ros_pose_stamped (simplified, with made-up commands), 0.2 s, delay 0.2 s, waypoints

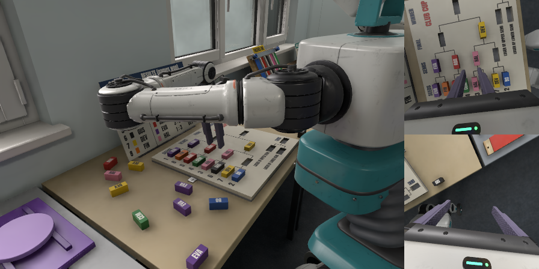R 340 -419 174, 0 0 -100, -19 -98 0, 128. L 425 167 81, 9 -21 -97, -92 -39 0, 36. Base. Camera -248 570 488, 80 -42 -43, -48 -88 -4
right_pose: {position: {x: 0.3397, y: -0.4191, z: 0.1743}, orientation: {x: -0.995, y: 0.098, z: 0.000, w: 0.001}}
right_gripper: {position: 0.1280}
left_pose: {position: {x: 0.4247, y: 0.1667, z: 0.0814}, orientation: {x: 0.828, y: -0.549, z: 0.096, w: 0.062}}
left_gripper: {position: 0.0356}
base: {forward: 0.0000, left: 0.0000, turn_left: 0.000}

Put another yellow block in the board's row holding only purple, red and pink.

right_pose: {position: {x: 0.3392, y: -0.4194, z: 0.1751}, orientation: {x: -0.996, y: 0.094, z: -0.001, w: 0.001}}
left_pose: {position: {x: 0.4304, y: 0.2847, z: 0.0894}, orientation: {x: 0.818, y: -0.567, z: 0.076, w: 0.053}}
left_gripper: {position: 0.0428}
base: {forward: -0.0001, left: 0.0000, turn_left: 0.000}
